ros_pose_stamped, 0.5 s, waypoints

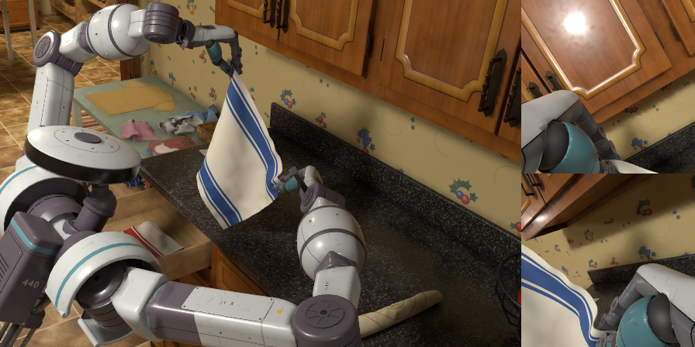R 665 -68 1131, -17 83 -52, 94 29 15, 0, tips 23 49 154, 31 64 155, 8 60 154. L 633 132 1411, 47 -5 -88, -88 -1 -47, 0, tips 20 -48 154, 30 -64 155, 6 -59 153. Base. Camera -306 -1171 1957, 55 68 -47, 79 -60 6
right_pose: {position: {x: 0.6654, y: -0.0676, z: 1.1312}, orientation: {x: -0.488, y: -0.724, z: -0.340, w: 0.350}}
right_gripper: {position: 0.0000}
right_thumb: {thumb_x: 0.0226, thumb_y: 0.0494, thumb_z: 0.1536}
right_index: {index_x: 0.0308, index_y: 0.0636, index_z: 0.1553}
right_middle: {middle_x: 0.0080, middle_y: 0.0603, middle_z: 0.1542}
left_pose: {position: {x: 0.6334, y: 0.1322, z: 1.4114}, orientation: {x: -0.686, y: 0.686, z: -0.187, w: 0.153}}
left_gripper: {position: 0.0000}
left_thumb: {thumb_x: 0.0197, thumb_y: -0.0483, thumb_z: 0.1535}
left_index: {index_x: 0.0303, index_y: -0.0635, index_z: 0.1552}
left_middle: {middle_x: 0.0061, middle_y: -0.0587, middle_z: 0.1534}
base: {forward: 0.0000, left: 0.0000, turn_left: 0.000}

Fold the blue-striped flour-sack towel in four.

right_pose: {position: {x: 0.6496, y: -0.0959, z: 1.1429}, orientation: {x: -0.466, y: -0.794, z: -0.301, w: 0.247}}
right_gripper: {position: 0.0003}
right_thumb: {thumb_x: 0.0253, thumb_y: 0.0842, thumb_z: 0.1374}
right_index: {index_x: 0.0281, index_y: 0.0385, index_z: 0.1435}
right_middle: {middle_x: 0.0073, middle_y: 0.0498, middle_z: 0.1487}
left_pose: {position: {x: 0.6244, y: 0.1626, z: 1.3733}, orientation: {x: -0.666, y: 0.702, z: -0.199, w: 0.156}}
left_thumb: {thumb_x: 0.0251, thumb_y: -0.0830, thumb_z: 0.1376}
left_index: {index_x: 0.0282, index_y: -0.0386, index_z: 0.1435}
left_middle: {middle_x: 0.0068, middle_y: -0.0495, middle_z: 0.1480}
